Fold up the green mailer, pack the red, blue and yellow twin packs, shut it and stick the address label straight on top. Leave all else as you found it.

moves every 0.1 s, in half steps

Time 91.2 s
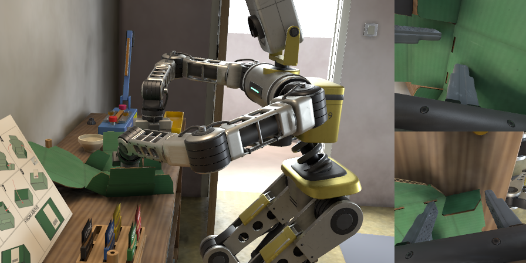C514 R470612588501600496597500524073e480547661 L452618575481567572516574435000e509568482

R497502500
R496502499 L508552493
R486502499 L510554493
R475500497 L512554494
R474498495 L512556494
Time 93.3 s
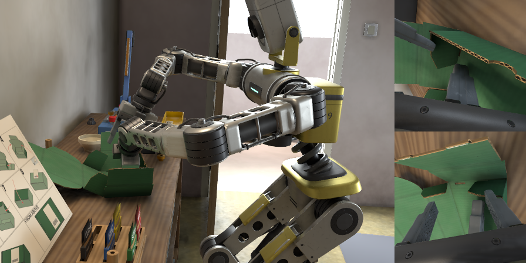C514 R448601582461591486588542523072e480543660 L453612575482570569517571432000e508564482

L496488499
hold
hold
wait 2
L497506500
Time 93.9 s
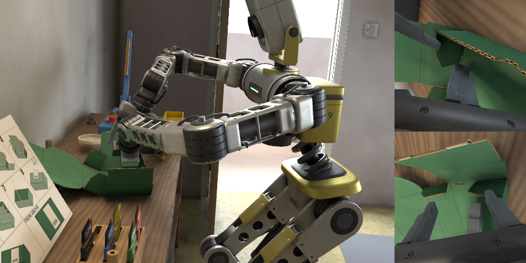C514 R448600582460591486588542523072e480543660 L452611575482571569517571432000e507563482

hold
hold
hold
L502482474500500500526
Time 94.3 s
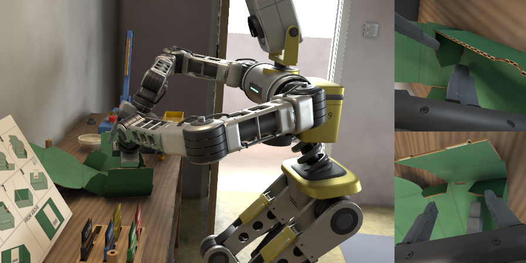C514 R448601582460591486588542523072e480543660 L453611575483571569517571432000e507563482

L505460446498498499500
L504448421490486493500
L504448411482470487500e533432452
L500462408471452479500
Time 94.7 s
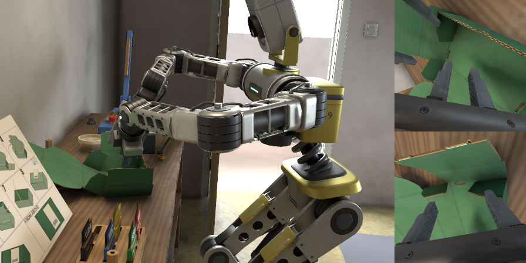C514 R448601582460591486588542523072e480543661 L454601560478576561528565430026e513554473

L498478412461436472500
L497486416457430468500
L494488421459426468500
L482496437470420466500
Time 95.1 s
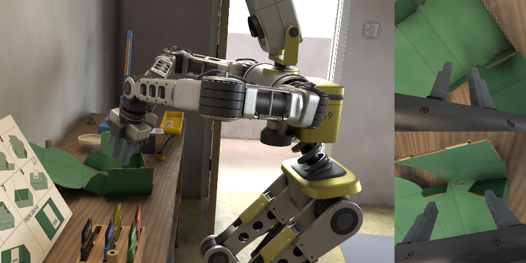C514 R448601582460591486588542523072e480543661 L453596540477595520579530446026e513539474

L470506456485414467500
L464510468494412468500e465486551
Re500504500 L462512474495414469500e465492554
L467510481497426473500
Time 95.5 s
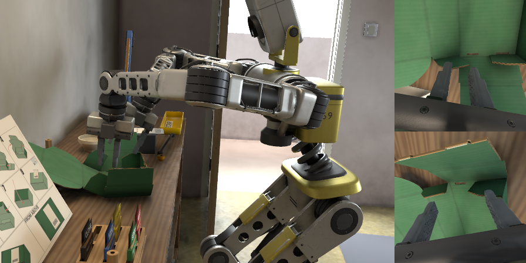C514 R448601582460591486588542523072e480542660 L446598533493600504600507505026e506535484

L473514485500442480500
L483528493500468490500
L496540499500490497500
L515530503
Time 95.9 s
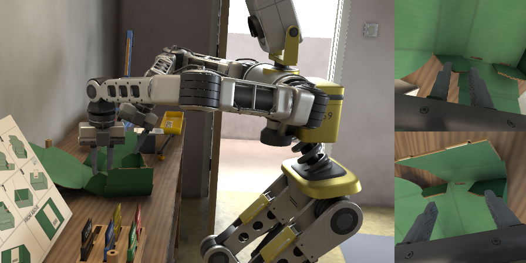C514 R448601582460591486588542523072e480542660 L444603532499600503597500526027e503538489

L531514508
L543518512
L546524512
L546530512
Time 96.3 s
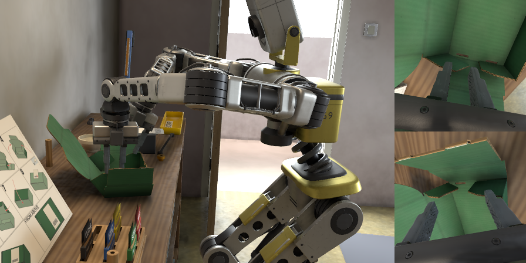C514 R448600582460591486588542523072e480542660 L451602534497600503597502526026e506537485

L542534511
L536540509
R492520501 L528542506
R491498506 L515536503
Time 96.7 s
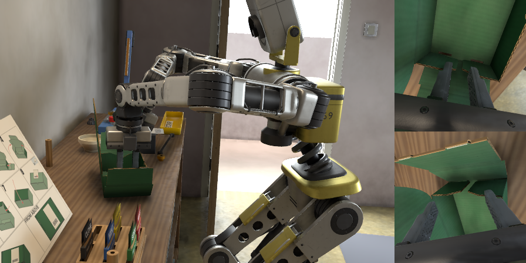C514 R448600582460591486588542523072e480542660 L459606536497600503597502525025e507537482

R490474510 L503528500
R491452513
R496446509
R495466506
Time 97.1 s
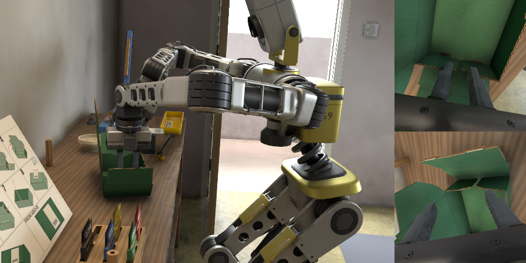C514 R447591584459590486587544522073e482538663 L459606536498600503597501526025e507537482

hold
hold
R498502499
hold
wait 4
